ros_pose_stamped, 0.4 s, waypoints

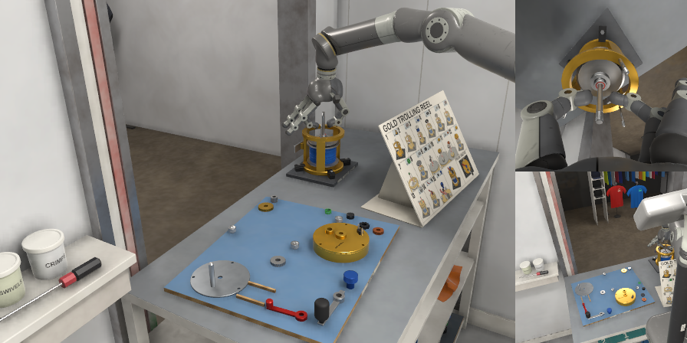R 810 -266 963, 10 -9 -99, 70 72 0, 27, tips 0 -26 158, 30 123 159, 0 24 160, -30 119 162. Base. Camera 105 1147 1522, 52 -75 -41, -83 -55 -4
pose: {position: {x: 0.8102, y: -0.2660, z: 0.9631}, orientation: {x: 0.377, y: 0.924, z: -0.024, w: 0.064}}
gripper: {position: 0.0268}
thumb: {thumb_x: 0.0000, thumb_y: -0.0261, thumb_z: 0.1579}
index: {index_x: 0.0303, index_y: 0.1229, index_z: 0.1585}
middle: {middle_x: 0.0000, middle_y: 0.0239, middle_z: 0.1601}
ring: {ring_x: -0.0303, ring_y: 0.1188, ring_z: 0.1623}
base: {forward: 0.0000, left: 0.0000, turn_left: 0.000}

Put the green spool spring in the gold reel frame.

pose: {position: {x: 0.7936, y: -0.2410, z: 1.0331}, orientation: {x: 0.376, y: 0.924, z: -0.024, w: 0.065}}
gripper: {position: 0.0265}
thumb: {thumb_x: 0.0000, thumb_y: -0.0258, thumb_z: 0.1580}
index: {index_x: 0.0303, index_y: 0.1243, index_z: 0.1570}
middle: {middle_x: 0.0000, middle_y: 0.0241, middle_z: 0.1600}
ring: {ring_x: -0.0303, ring_y: 0.1249, ring_z: 0.1574}
base: {forward: -0.0004, left: 0.0000, turn_left: 0.000}
